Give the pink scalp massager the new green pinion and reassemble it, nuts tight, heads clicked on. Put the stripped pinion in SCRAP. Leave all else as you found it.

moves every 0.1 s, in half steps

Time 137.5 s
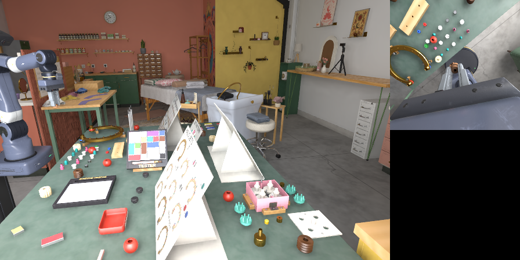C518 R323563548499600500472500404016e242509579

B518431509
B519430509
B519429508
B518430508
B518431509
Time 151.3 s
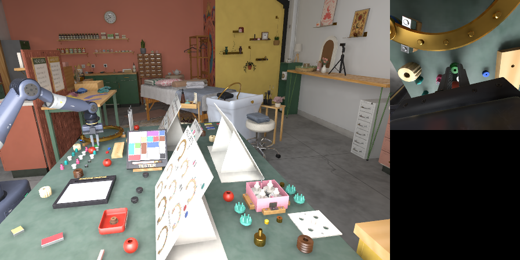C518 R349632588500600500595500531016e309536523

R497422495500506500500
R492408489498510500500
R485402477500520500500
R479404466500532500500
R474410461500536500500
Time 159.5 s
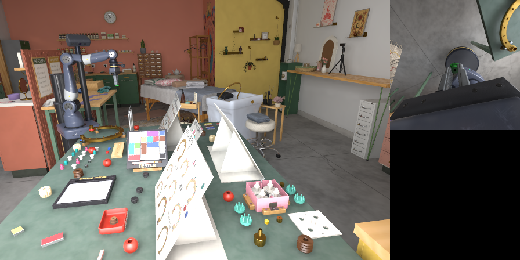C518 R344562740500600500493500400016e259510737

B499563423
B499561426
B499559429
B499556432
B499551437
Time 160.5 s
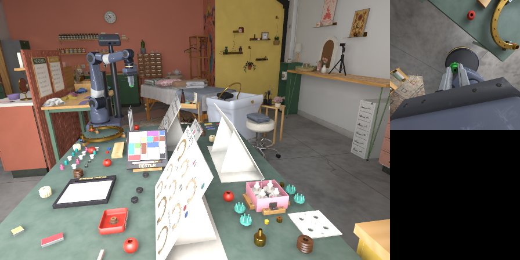C518 R377562720500600500448500415016e300509756

B499522474
B499515482
B499509489
hold
B500503499
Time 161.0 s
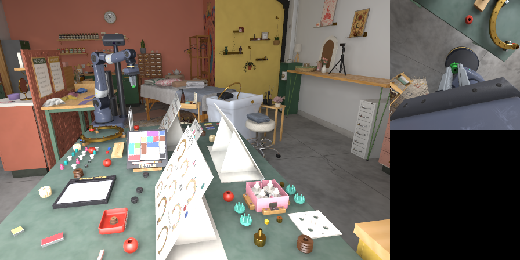C518 R381562717500600500443500418016e306509757

B500507500
B500512500
B500517500
B500522500
B500526500
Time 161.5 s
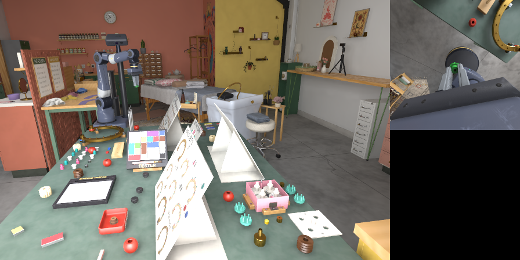C518 R388562717500600500443500418016e313510758

B500531500
B500535500
B500539500
B500543500
B500547500
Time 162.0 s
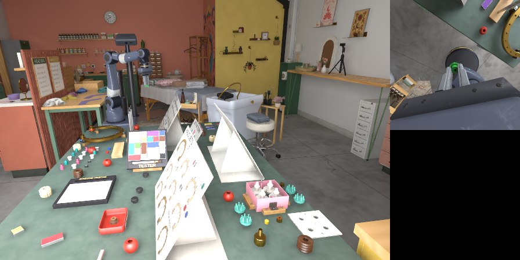C518 R408562720500600500443500418016e333510761

B500551500
B500554501
B500557501
B500560500
B500564500
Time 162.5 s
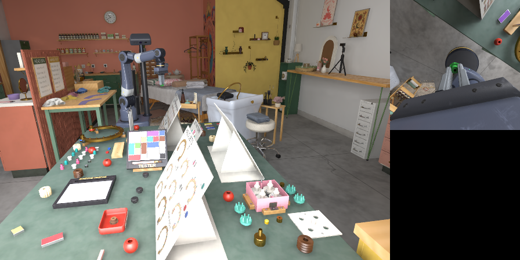C518 R435562724500600500443500418016e363510765

B500566500
B500567500
B500569500
B500570500
B500571500
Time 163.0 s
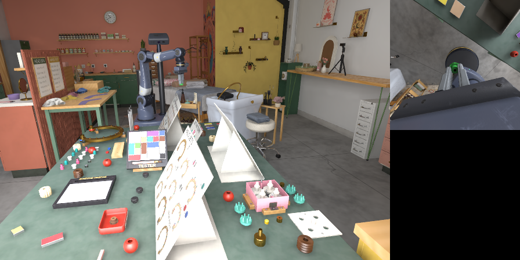C518 R476562729500600500443500418016e401510770

B500573500
B500575500
B500575500
B500574500
B500574500
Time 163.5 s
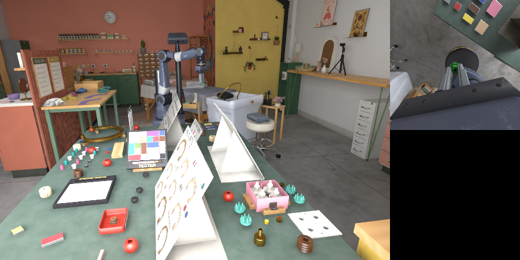C518 R517562735500600500443500418016e442509775

B500572501
B500572501
B500571500
B500568500
R496498499 B500567500
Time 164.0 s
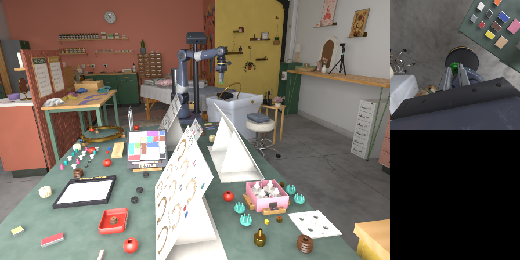C518 R552562740500600500443500418016e481509781

B500564500
B500562500
B500559500
B500556500
B500553500
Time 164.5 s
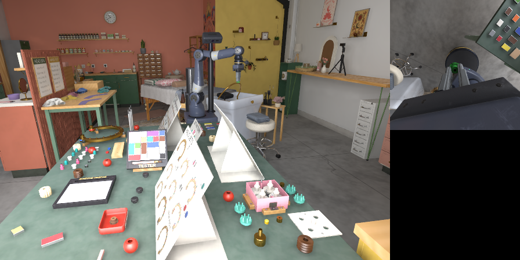C518 R589562745500600500443500418016e514509785

B500549500
B500546500
B500543500
B500538500
B500534500
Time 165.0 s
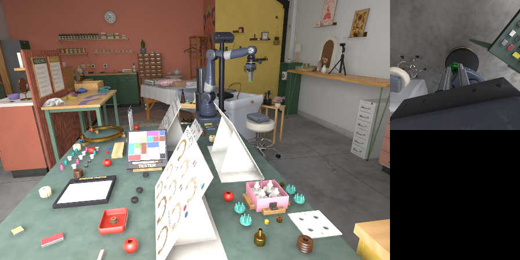C518 R614562748500600500443500418016e539509789

B499530500
B499525500
B500520500
B501515500
B500511500
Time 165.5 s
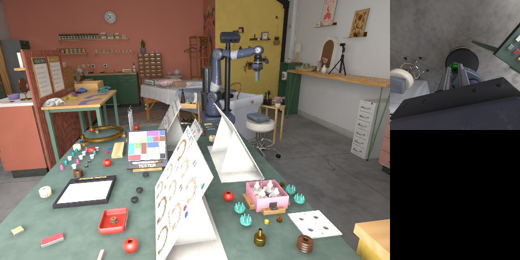C518 R626562750500600500443500418016e552509791

B500506500
B500503499
B500504496
B500508489
B500514482
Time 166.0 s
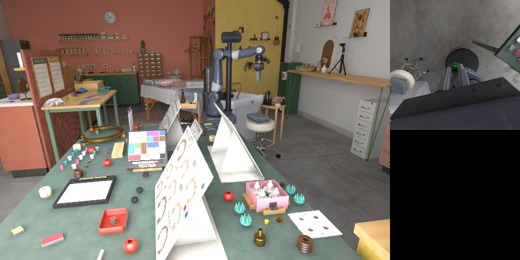C518 R629562750500600500442500419016e555510791

B500519475
B501524468
B501528462
B501531457
B502535452
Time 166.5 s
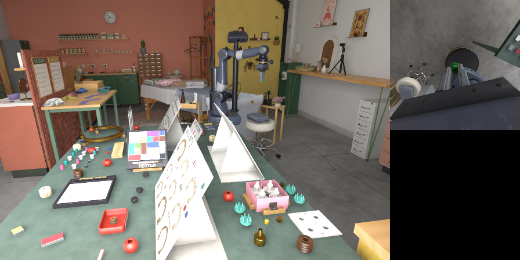C518 R634562741500600500433500426016e566510790

B502540447
B502545440
B503548436
B504551431
B504553428
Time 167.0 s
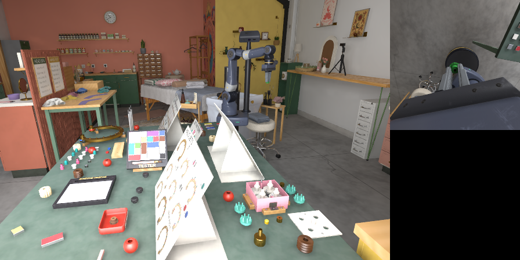C518 R640562721500600500416500445016e585510786

B503555425
B504557423
B504560419
B505561418
B505561418
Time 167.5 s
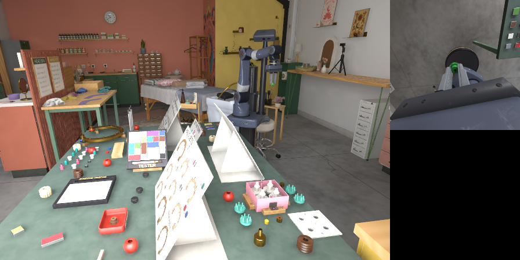C518 R641562695500600500404500472016e608510774

B505562417
B504562416
B504560419
B505560418
B505559420
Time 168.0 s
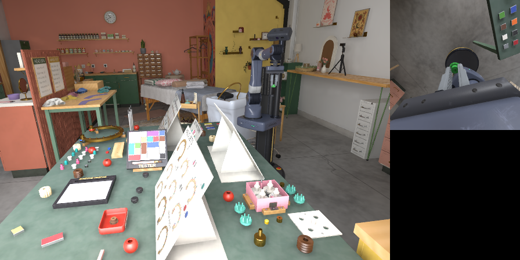C518 R633562669500600500400500504016e627510754

B504557423
B504556425
B503553428
B503549433
B503547437
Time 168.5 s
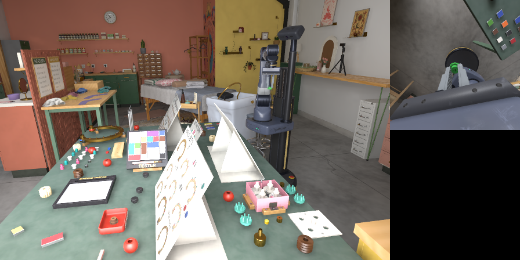C518 R620562649500600500405500532016e638510732

B502544441
B502540446
B502536451
B501532457
B501527463
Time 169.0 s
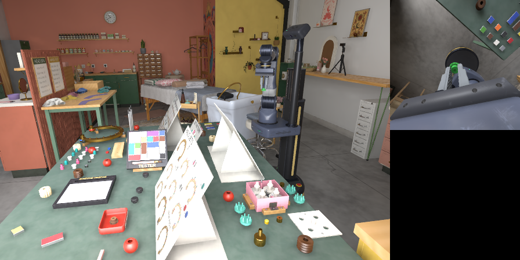C518 R607562637500600500414500550016e641509715

B501523469
B500518476
B500513483
B500508489
hold
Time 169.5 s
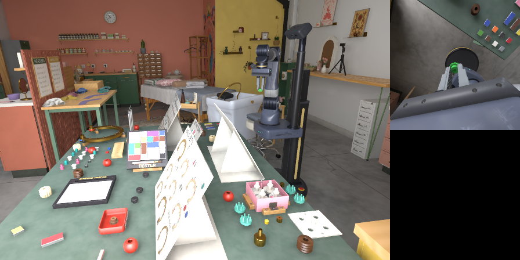C518 R601562633500600500418500558016e642509708

B500503499
B501507500
B501513499
B501519499
B502524499
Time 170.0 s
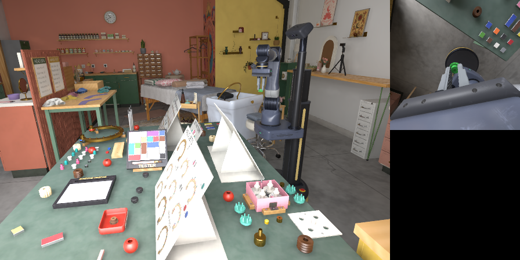C518 R601562628500600500418500558016e642510702

B503529499
B503535498
B503539498
B503544498
B503548498
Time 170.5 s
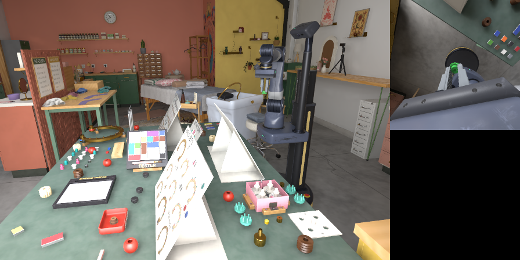C518 R601562608500600500419500558016e643510683

B504552498
B504556498
B505560497
B505563497
B505565497
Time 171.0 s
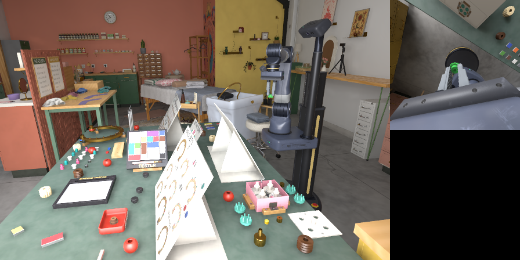C518 R602562577500600500419500559016e644510651

B505566497
B505568497
B505571497
B506573497
B506572497
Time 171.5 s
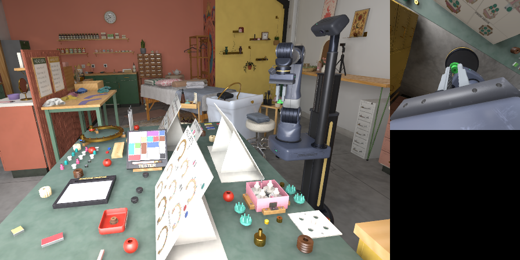C518 R602562539500600500420500560016e645510613

B506573497
B505571497
B506572497
B506571496
B505568497
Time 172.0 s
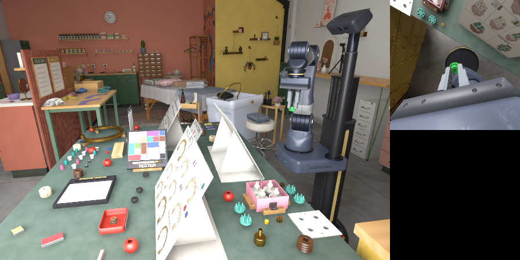C518 R602562503500600500421500561016e646510573

B505567497
B505563497
B505561497
B504559498
B504555498
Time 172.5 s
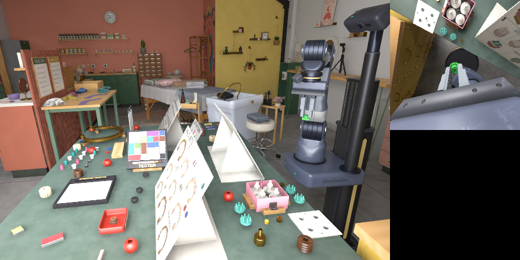C518 R601563465500600500421500562016e646510538

B504551497
B504546498
B503542498
B503538498
B503532499
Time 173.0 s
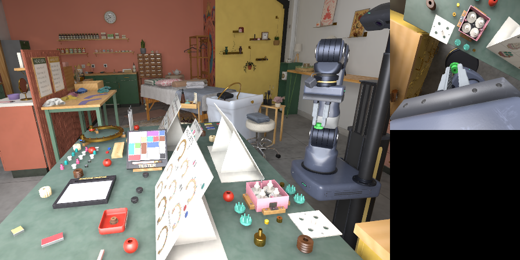C518 R601563443500600500422500563016e646510513

B502527499
B501522499
B501517499
B501511499
B501506500
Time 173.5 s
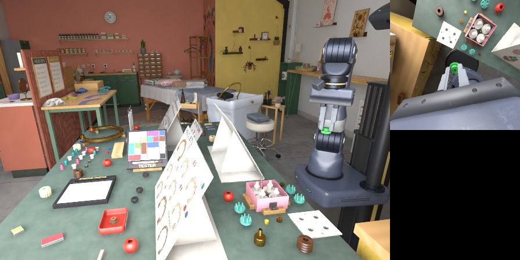C518 R600562430500600500422500563016e646509502

hold
hold
R498502504500502500500
R483520508500508500500
R466542516500518500500
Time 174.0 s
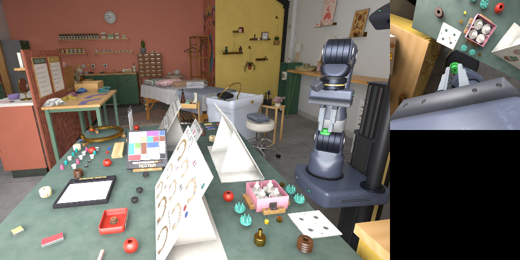C518 R599564430500600500424500565016e646510501

R452560521500526500500
R443570524500530500500
R439574528500530500500
R441572528500530502500
R441570526498532502500
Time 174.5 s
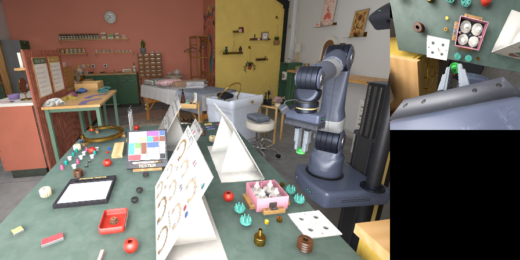C518 R583584436500600500445500583016e640510498

R441570526500532500500
R441572526500530500500
R443574526500530502500
R447576527500532502500
R449576523500530500500
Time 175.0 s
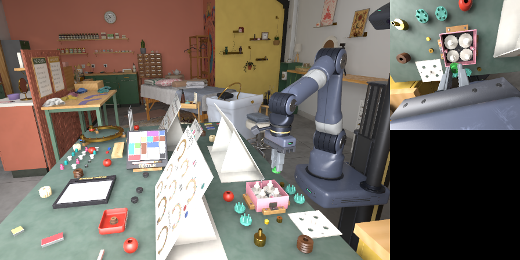C518 R569602443500600500469500595016e629514492

R460566518500526500500
R470550515500520502500
R485526510500510502500
hold
hold
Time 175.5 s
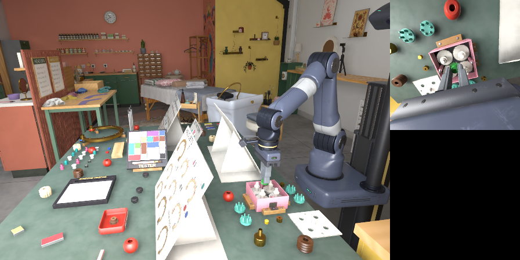C518 R560616446500600500487500599016e622517489

R502498500
hold
hold
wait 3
R508522503
R514542503
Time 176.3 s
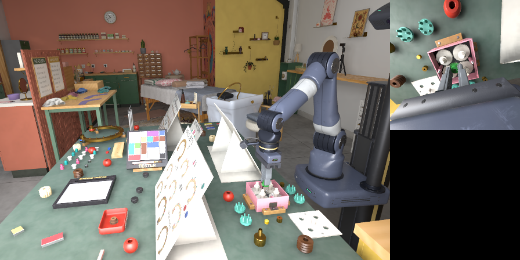C518 R561619446500600500487500599016e621517489

R510540503
R504526502
R502512502
hold
hold
R502510500
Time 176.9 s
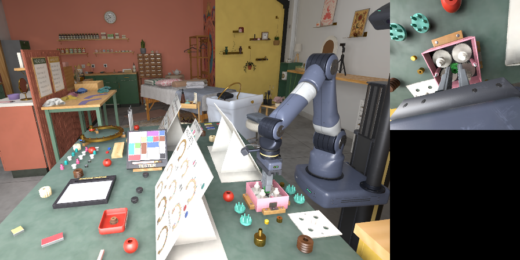C518 R562624446500600500487500599016e620518487

R500522500
R500522502
R500516502498502500500
hold
hold
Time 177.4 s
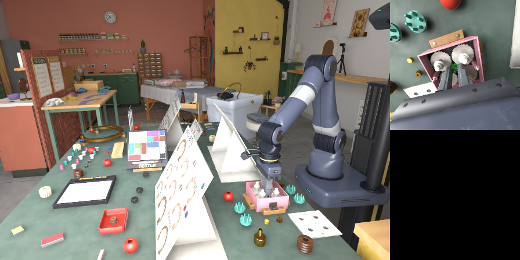C518 R562629446500600499488501599016e618519486

R500502502500500500510
hold
hold
hold
R502494502
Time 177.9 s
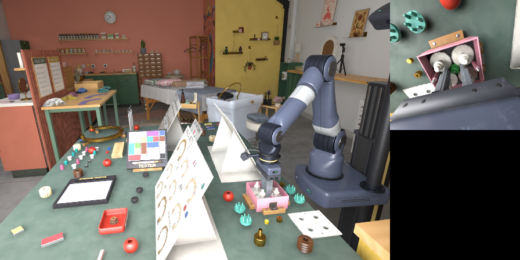C518 R562629446500600500488500599026e618519486

R502466502
R499440494
R492444463
R481462430
R476482407
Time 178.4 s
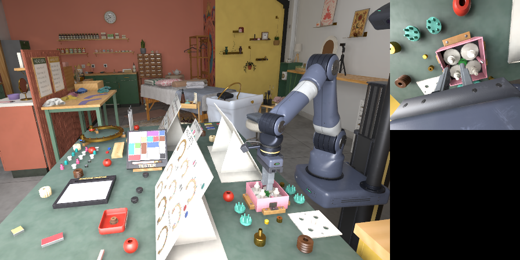C518 R561619441500600499488501599026e619519484

R476498403
R478524409
R482546428
R490560459
R497558490
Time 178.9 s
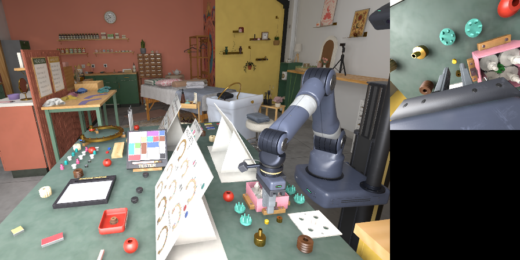C518 R555626416501600500488500599026e610530470

R500536502
R502512504
hold
hold
hold
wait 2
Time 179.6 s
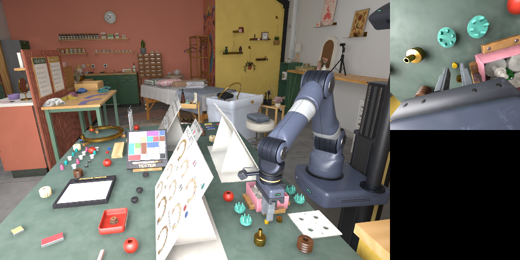C518 R555631417500600500488501599026e609531469

R500510502
R500524500
R500526500
R502520502500500500500
R502512502
